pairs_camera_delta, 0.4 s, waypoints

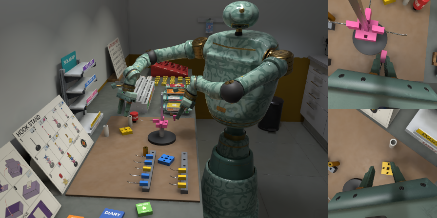R -218 21 1548, -24 96 14, -70 -27 66, 45. L 75 38 1555, -44 80 41, 17 -37 91, 13. Base. Camera 1549, 0 -92 -38

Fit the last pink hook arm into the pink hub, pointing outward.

R: position x=-68 y=+33 z=+33 rotation rx=-18.3 ry=-24.1 rz=+4.1 | L: position x=-6 y=-4 z=-57 rotation rx=+0.1 ry=-7.0 rz=+1.2 grip=-13 | base forward=+0 left=+0 turn_left=+0.0
